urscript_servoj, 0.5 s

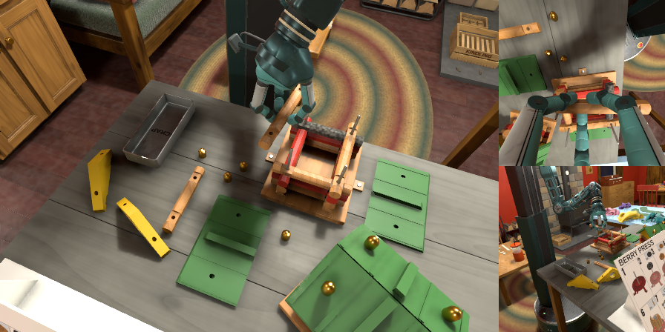R joints -3 3 118 -36 -101 -125, 406 -40 160, 1 3 -100, -42 91 3, 22, tips 0 -17 151, 15 8 150, -21 12 153. Torso joints 790. Base. Camera 818 -150 590, -56 8 -82, 10 99 2
servoj([-0.0537, 0.0506, 2.0585, -0.6226, -1.7639, -2.1749])
rq_move(217)
set_thumb([0.000, -0.017, 0.151])
set_index([0.015, 0.008, 0.150])
set_middle([-0.021, 0.012, 0.153])
set_torso([0.790])
set_base([0.000, 0.000, 0.0000])

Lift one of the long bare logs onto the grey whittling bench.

servoj([0.1450, -0.0793, 1.7834, -0.6407, -1.5110, -1.7959])
rq_move(242)
set_thumb([0.000, -0.011, 0.149])
set_index([0.009, 0.005, 0.147])
set_middle([-0.006, 0.003, 0.147])
set_base([0.000, 0.000, -0.0002])
